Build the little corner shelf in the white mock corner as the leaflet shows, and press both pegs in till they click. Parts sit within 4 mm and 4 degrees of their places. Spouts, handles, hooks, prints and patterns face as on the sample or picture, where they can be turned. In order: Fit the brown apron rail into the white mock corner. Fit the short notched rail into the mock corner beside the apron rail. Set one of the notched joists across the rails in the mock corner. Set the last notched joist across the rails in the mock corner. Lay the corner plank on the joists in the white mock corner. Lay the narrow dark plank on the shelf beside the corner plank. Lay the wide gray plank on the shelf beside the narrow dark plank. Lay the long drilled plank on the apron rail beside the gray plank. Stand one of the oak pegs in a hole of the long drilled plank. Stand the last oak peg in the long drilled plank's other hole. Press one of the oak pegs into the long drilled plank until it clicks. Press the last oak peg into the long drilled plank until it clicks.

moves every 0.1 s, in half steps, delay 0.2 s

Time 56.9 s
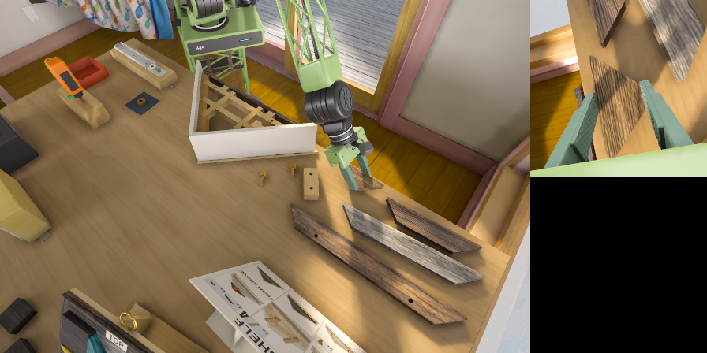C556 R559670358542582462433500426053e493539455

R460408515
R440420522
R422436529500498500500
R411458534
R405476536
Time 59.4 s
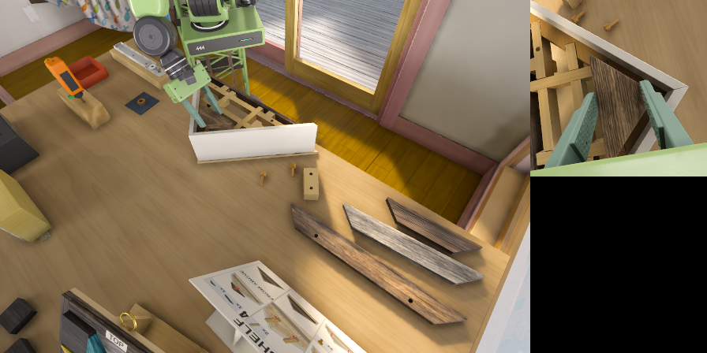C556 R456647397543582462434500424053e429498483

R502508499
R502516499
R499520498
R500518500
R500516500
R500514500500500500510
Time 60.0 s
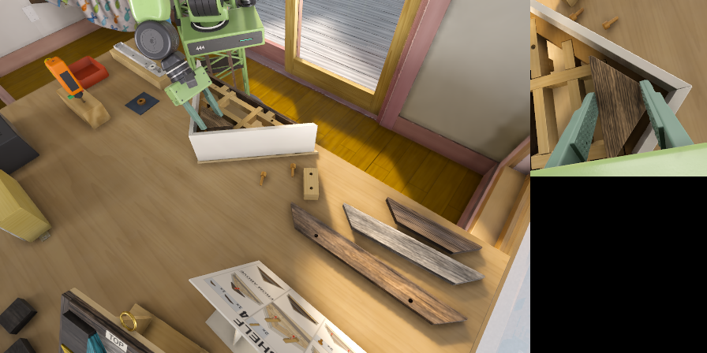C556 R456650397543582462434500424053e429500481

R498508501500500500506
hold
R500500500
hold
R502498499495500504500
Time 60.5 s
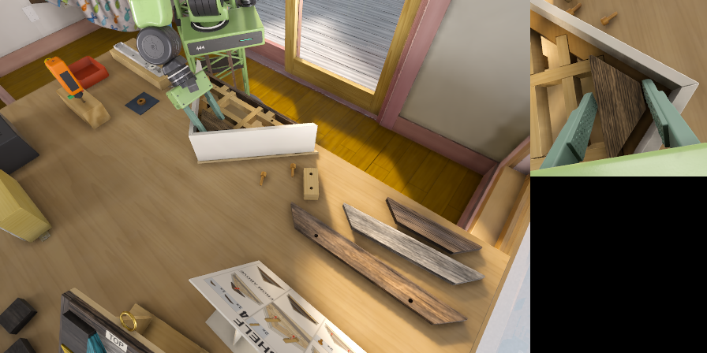C556 R456653397543582462434500425059e429501479

R500496500489500509500
R501492502485500513500
R501492502483500514500
R501492502483500514500
R500492500485500516500
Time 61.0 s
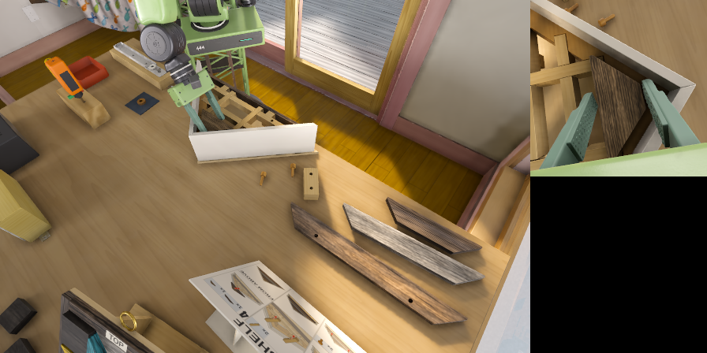C556 R456652397539581456435491425059e431500481

R500492500485500516500
R501492502482500516500
R500492500483500514500
R500492500485500513500
R497492497486500512500
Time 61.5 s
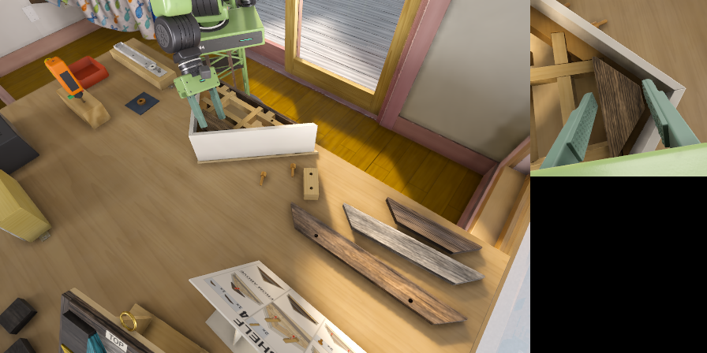C556 R456650397527578444438470428059e436497485

R495494494489500509500
R492498491
R490500488498502501500
R488500486
R490500488
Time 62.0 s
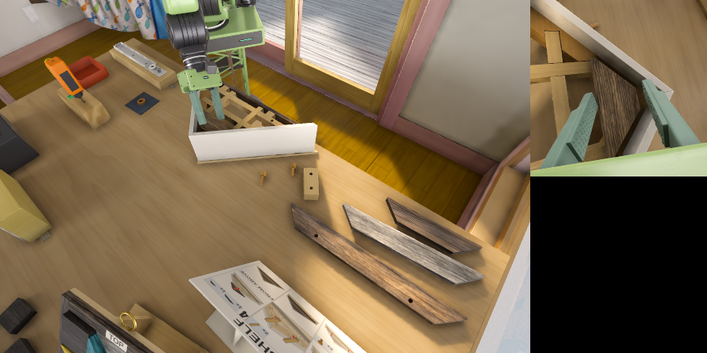C556 R456648396520574436441457432059e438497485

R488500489
R494498492
hold
R499500498
hold
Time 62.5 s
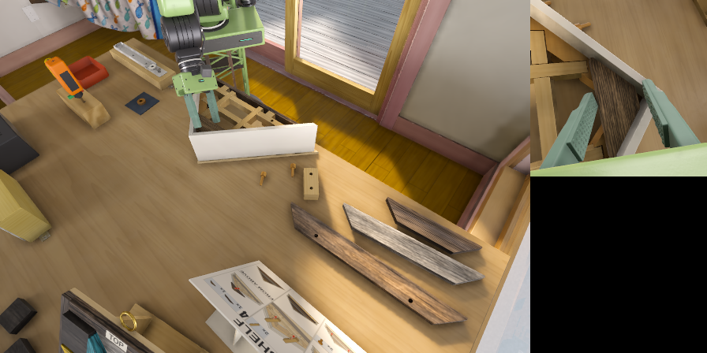C556 R453648393520574435441457432059e436498484

hold
hold
R504484505
R508462506
R507434505502498499500
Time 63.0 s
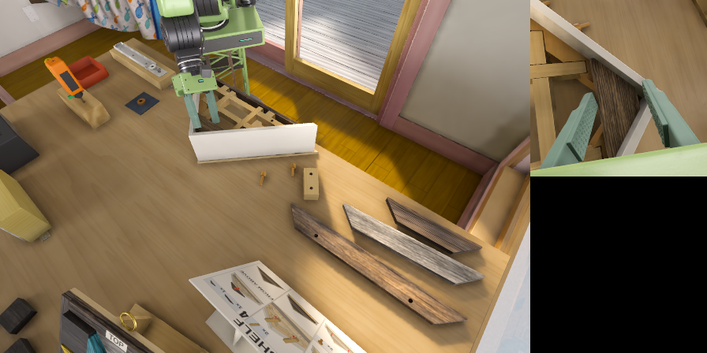C556 R453648393520574436440457432059e436498484

R510422497503498495500
R538442483505498493500
R575474465505498493500
R593506452505498490500
R596516453504498492507
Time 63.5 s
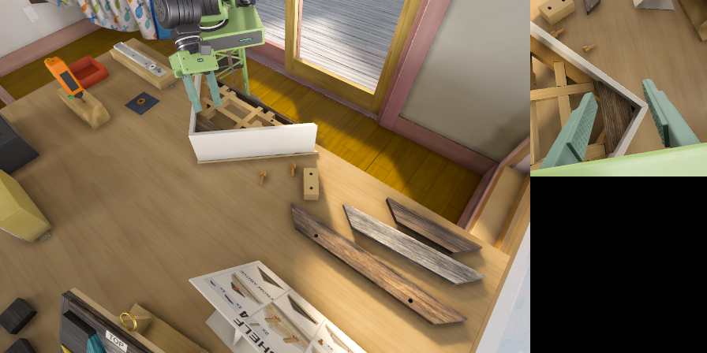C556 R460632391523575438440461430059e437490497

R596522453504498492500
R599524453504498492500
R596522453504498492500
R598522451504498492500
R596522453504496492500
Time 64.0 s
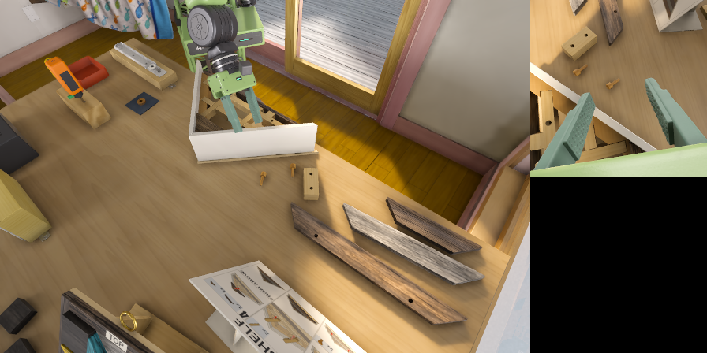C556 R487637378530575441438468428066e450498486

R596522453505496490500
R596520453505498490500
R598522451504498492500
R598522451504498492500
R595520451504498492500
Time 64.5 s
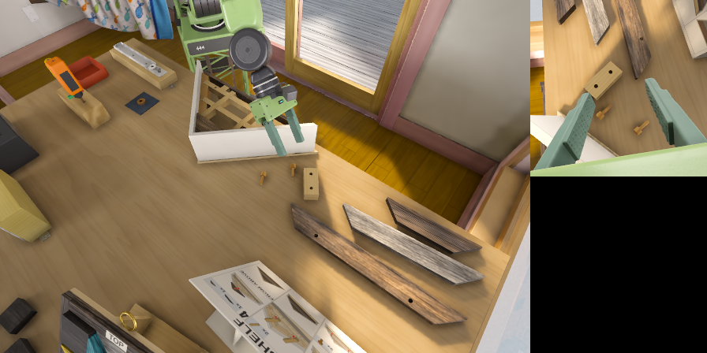C556 R514644364537575446438477425066e463509474

R596520453504498492500
R598520451504498492500
R598520451504498492500
R596520450504498492500
R596520450504498489500
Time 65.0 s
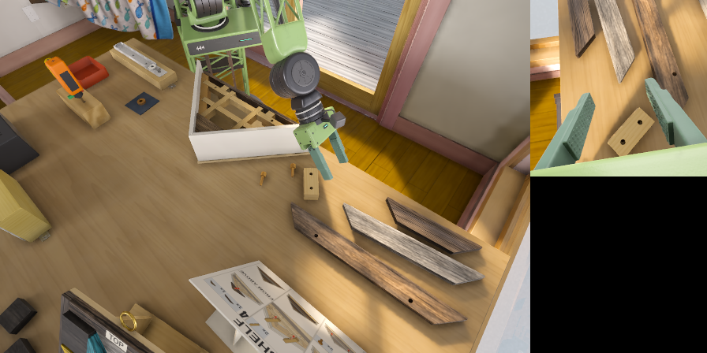C556 R541650351543575450438484423066e478523463

R598520451504498489500
R598520451504498492500
R598520451504498492500
R596520450504500492500
R595518451504498492500
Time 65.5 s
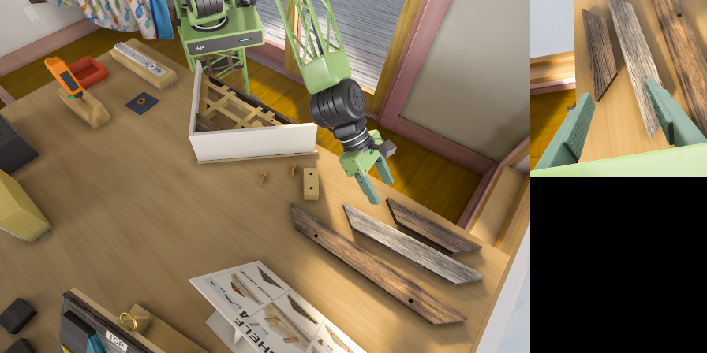C556 R568656338550573454439492421066e492541453

R592518457504498492500
R579518460504500492500
R558512469502500493500
R537506482
R518500490
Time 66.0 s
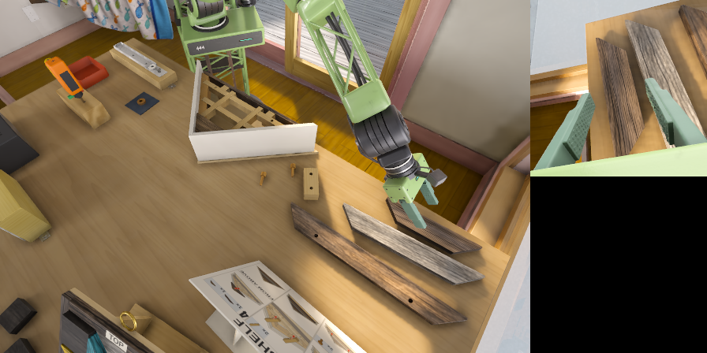C556 R592661326555572457439500421066e504563444

R505500496499498498500
hold
hold
R505518496500500500496
R508538494
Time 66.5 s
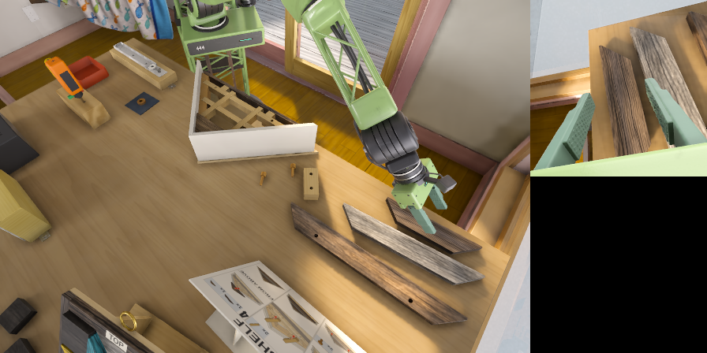C556 R595662324556571458440500420066e507569442

R509550492
R506544495499500498500
R505540496
R500532497
R500516500
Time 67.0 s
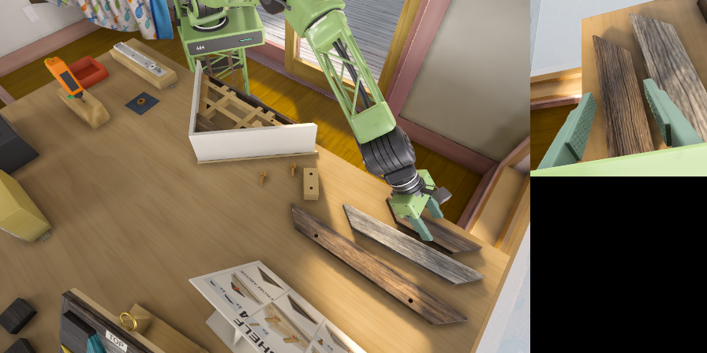C556 R597672323557571458440500420062e509576440

R500506500
hold
R500500500500500500480
hold
hold
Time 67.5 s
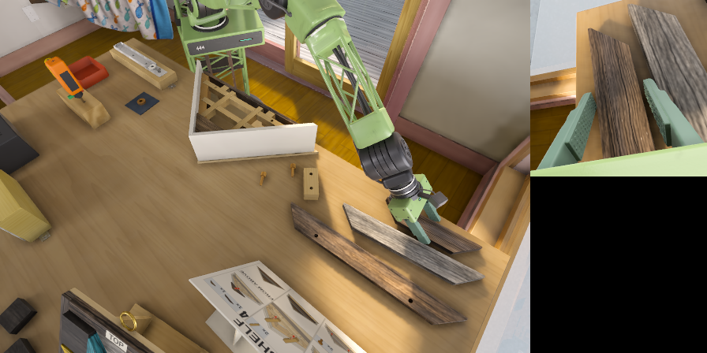C556 R597675323557571457440500420062e509578439

hold
hold
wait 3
R500482500
R498460501
R494432502
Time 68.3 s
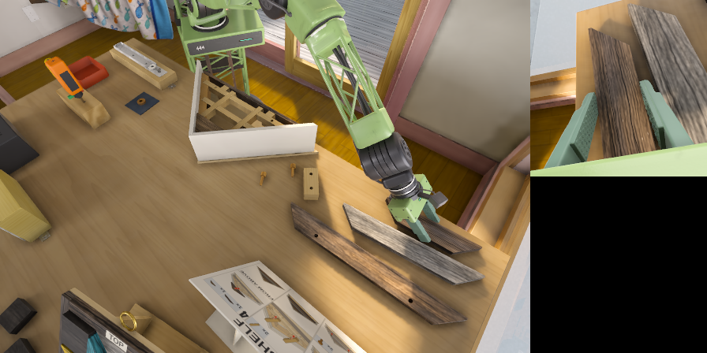C556 R597675323557570457440500420053e509578439

R491416505
R479404512500502500500
R466406521
R448418534
R434436543500502500500
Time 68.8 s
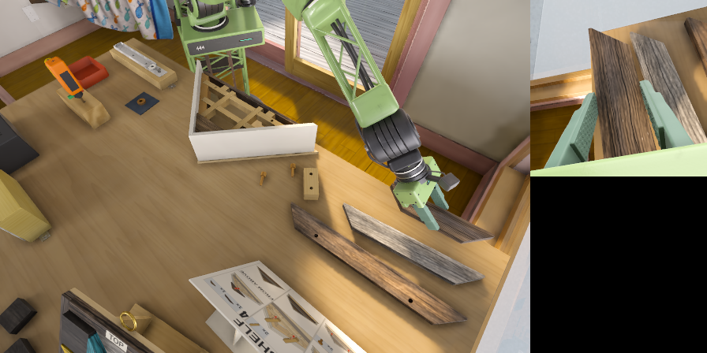C556 R594657324557570457439500420053e506566443

R422456550
R413474555
R409490556
R410498558501502502500
R409502556
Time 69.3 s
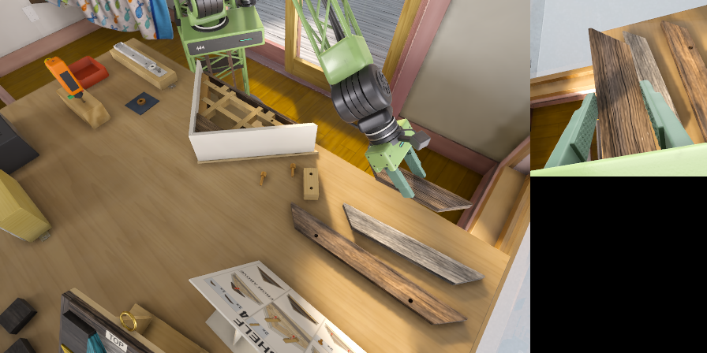C556 R575641336556570456438500421053e493541454

R409502559
R409504559
R409504559
R409504556
R409502556503502500500
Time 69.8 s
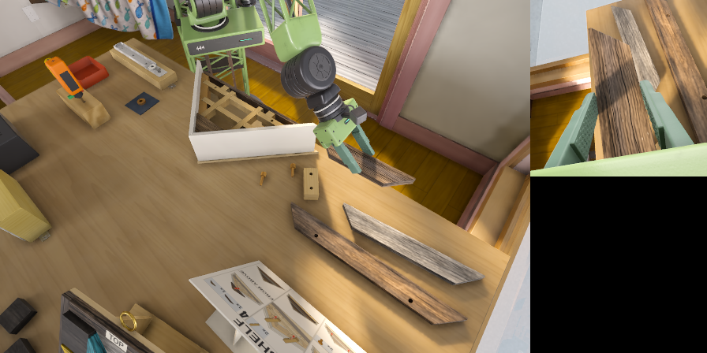C556 R550641352555570455437500422053e479524463

R410504558
R410502558
R410502558500500500500
R409502556
R409502556500502500500
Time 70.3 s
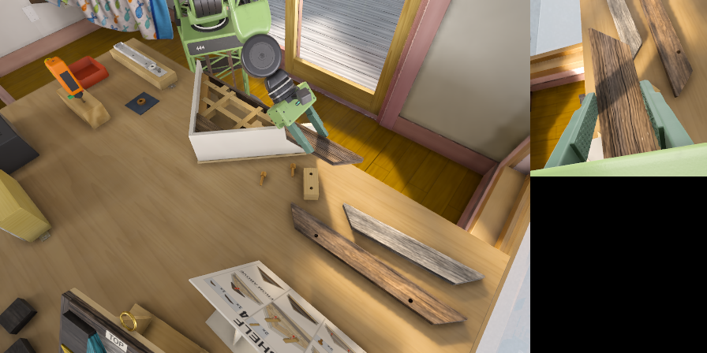C556 R525641368555570455436500423053e465512471

R409504556
R410502558
R409502556
R410502558501500502500
R410502558501502502500
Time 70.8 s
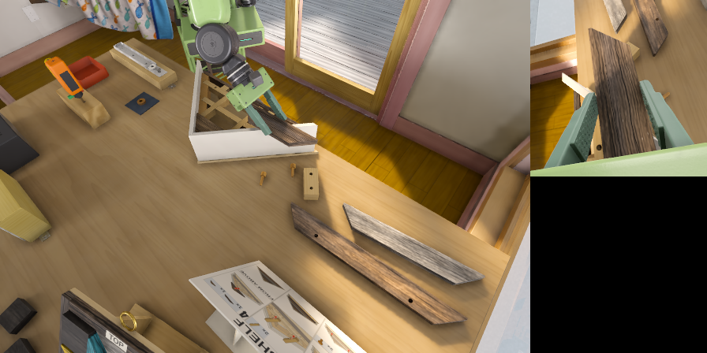C556 R500641384555570454435500424053e451503479

R410502555
R410502555
R419506550
R432512544500502500500
R458524525
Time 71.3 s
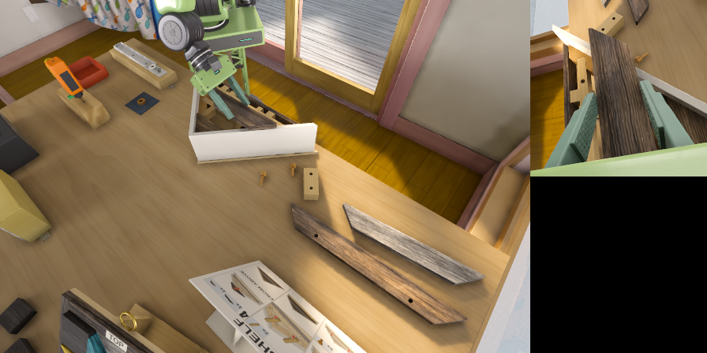C556 R474641400554570453435500424053e436496486

R482528510
R496520501
R500506500
hold
hold
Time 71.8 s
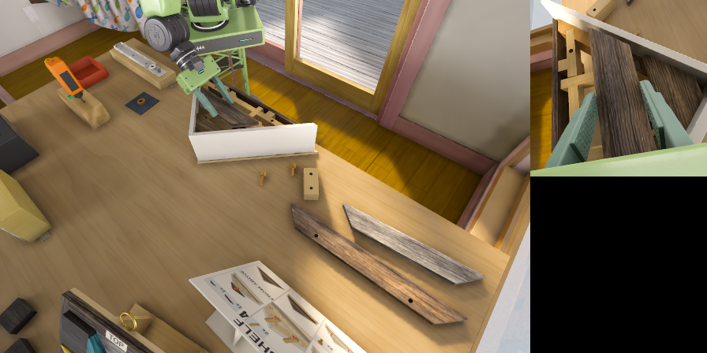C556 R464647406553570453434500425053e430497485

hold
hold
R500508500
R500516500
R500520497
R500518500
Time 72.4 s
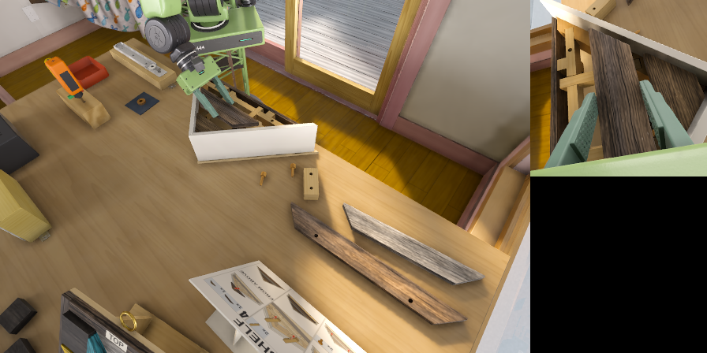C556 R464648406553570453434500425053e430498484

R500518500
R500514500500498500510
R500508500500498500506
R500502500500500500500
hold
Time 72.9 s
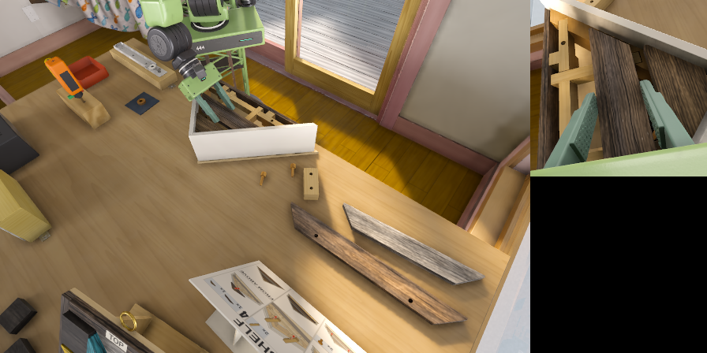C556 R464652406554570453435500424057e430501479

hold
R500496500495500504500
R500494500489500509500
R501492502485500513500
R500492500482500516500
R496490498483500514500
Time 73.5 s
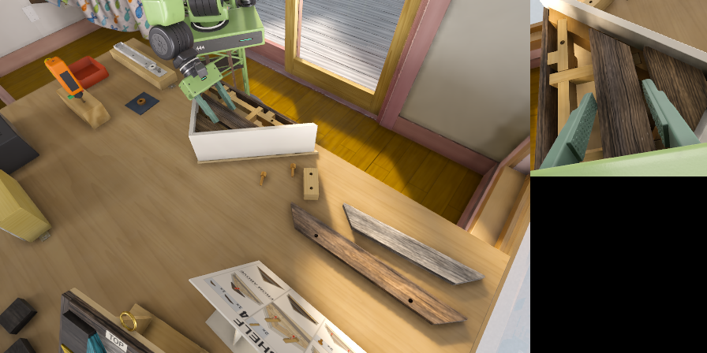C556 R465652406551570451435495424059e431500480

R495494497489500512500
R492498491495502507500
R491498486497502503500
R488500486
R489500491
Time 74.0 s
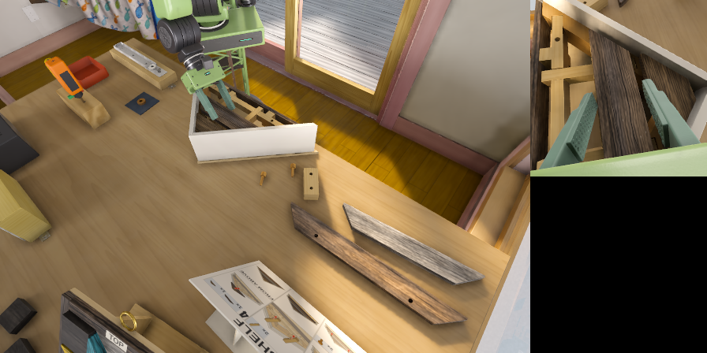C556 R464650405543569442436478426059e434498483

R494500492
hold
hold
hold
R500500500
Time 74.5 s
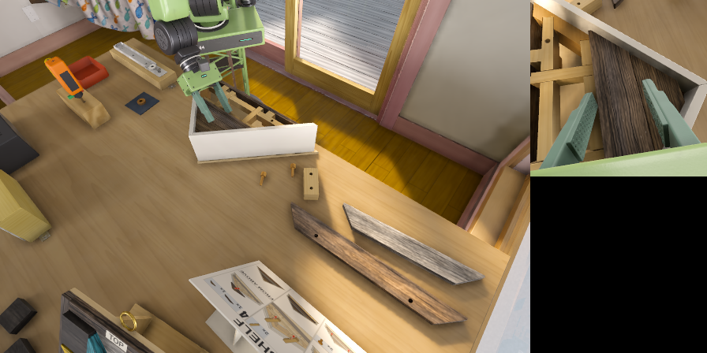C556 R461650403543569441436478427059e433499482

R501492502
R505476506
R506452508500498500500
R505428503500498497500
R517428489502498496500
R544450465502498496500
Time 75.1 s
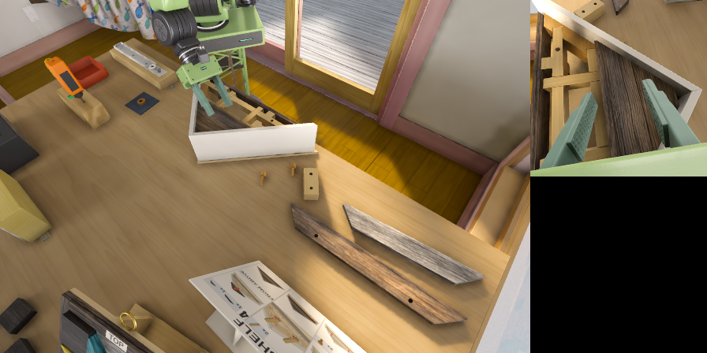C556 R463642404544569442436478426059e433495488

R568482445502498496500
R579504438502498496500
R582514436502498496513
R582518436502498496500
R582518436500496494500
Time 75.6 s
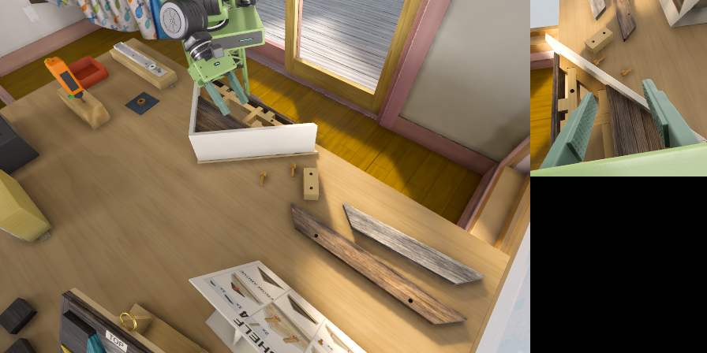C556 R478634392547568444437482424059e439494491

R582518436500496494500
R582518436502498496500
R583518437502498496500
R580518437500498494500
R580518437500498494500
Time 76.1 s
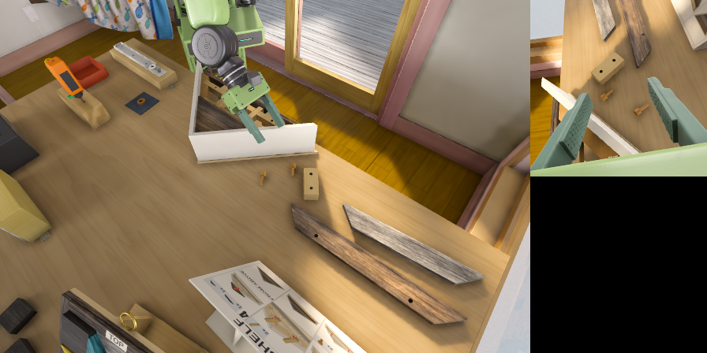C556 R501639374551567447438486422072e451504477

R582516436502498496500
R582516436502498496500
R581518434500498494500
R580518437500498494500
R580518437500498494500
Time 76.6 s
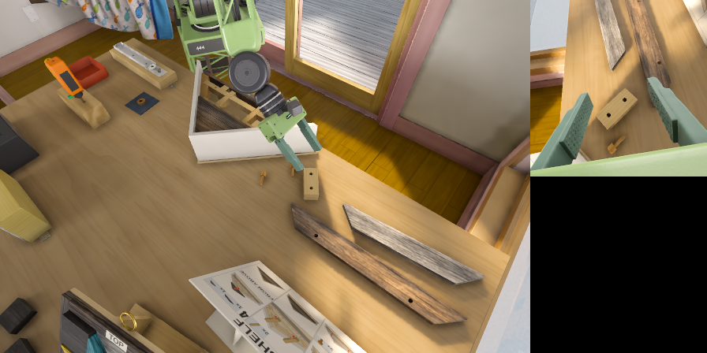C556 R524645356555566449440490421072e464517465

R582518436500498494500
R581518434502498496500
R581516434502498496500
R582516436500498494500
R582518436500498494500
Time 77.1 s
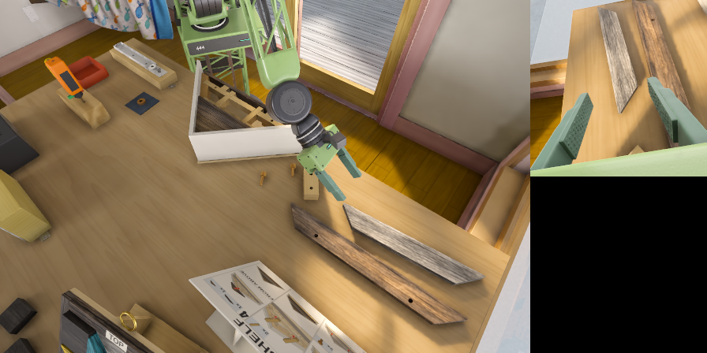C556 R547650338559565452441494419072e476533453

R581518434500498494500
R581516434500498494500
R576516438502498496500
R570514443502498496500
R556512455500498494500
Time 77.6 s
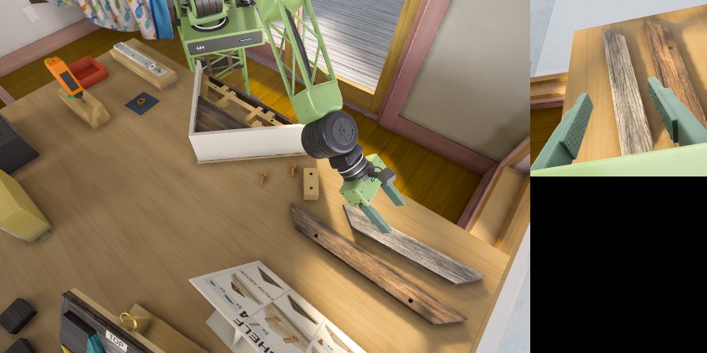C556 R569654321563563455443498418072e488554442

R538508468
R520502480
hold
hold
R500498500
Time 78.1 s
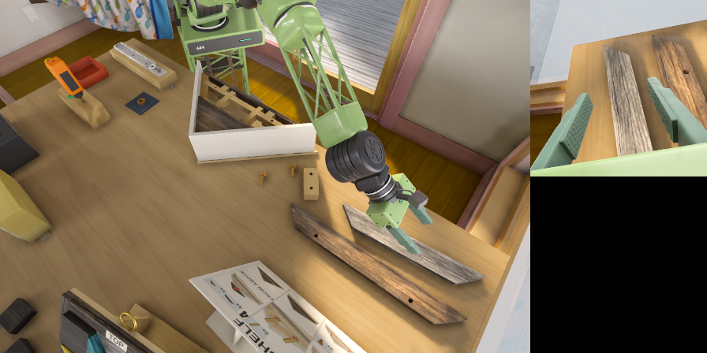C556 R581657312565562456444500417072e495570435

hold
R500508500500500500496
R497522500
R496540501
R497554503
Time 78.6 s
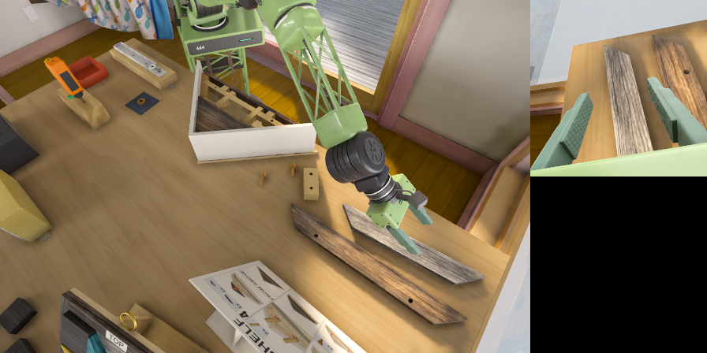C556 R581658312565562456444500417069e495571435

R497556503
R498550501
R497536500
R498528501
R500520500
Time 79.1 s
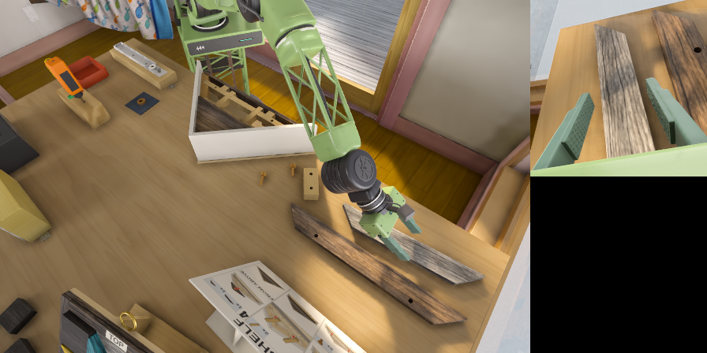C556 R580671312565562456444500417068e496577433

R500508500
R500502500
hold
R500500500500500500474
hold
hold
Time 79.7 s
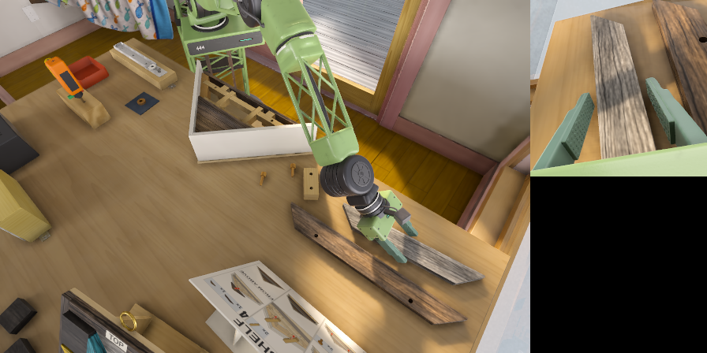C556 R580675312565562456444500417068e496579432

hold
hold
hold
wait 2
R500480500
R500458500
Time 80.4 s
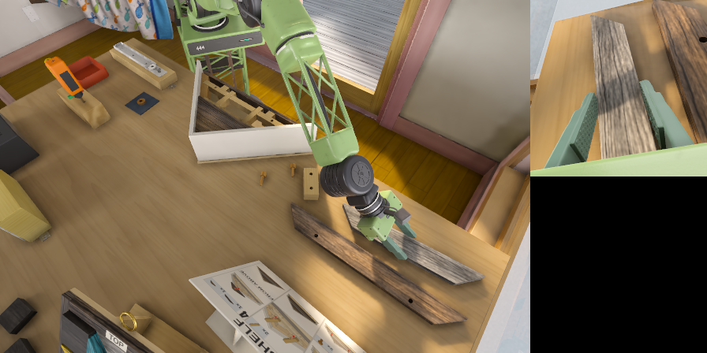C556 R580675312565562456444500417053e496579432

R495430504500502500500
R491416508
R481402518500502500500
R469406531
R452418546500502500500
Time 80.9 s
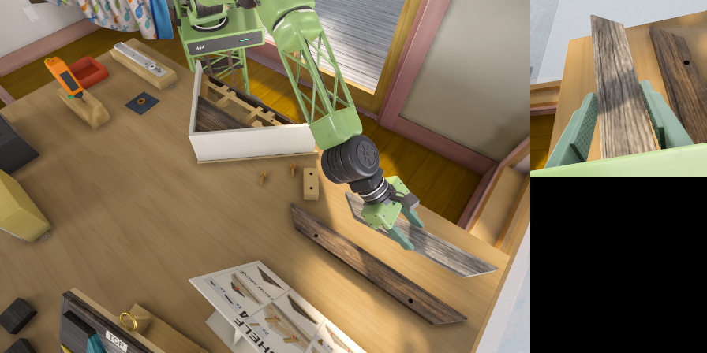C556 R579658313565562455443500418053e495570435

R440436559
R430458569501502502500
R424478575501502502500
R423492576503502500500
R421500577503502500500
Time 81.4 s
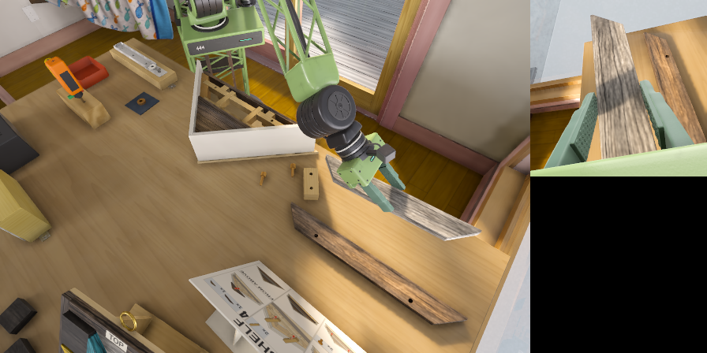C556 R563640328564561453441500419053e485544447

R421504577501502502500
R421504577
R421504577500502500500
R421504577
R421504577
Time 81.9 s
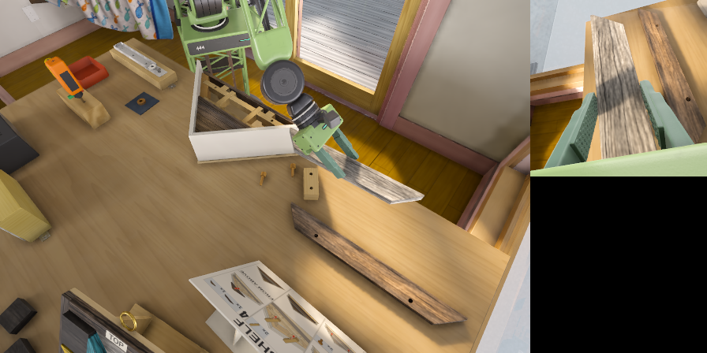C556 R541640349563562452439500421053e473525459

R421504577501502502500
R423504579
R421504577
R420504576503502500500
R423502576
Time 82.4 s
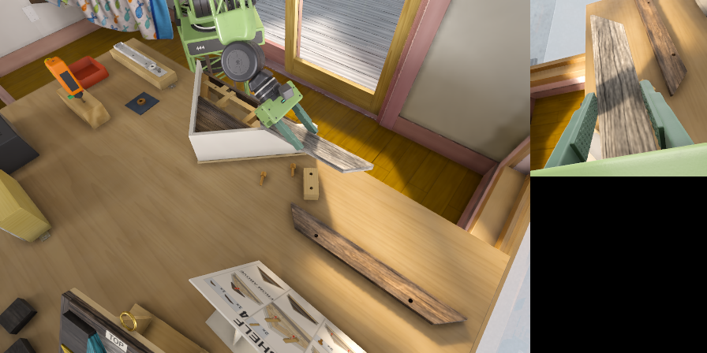C556 R519640371561561450438500422053e461512470

R423502576
R421504577500502500500
R421504577
R421504577
R421504574501502502500
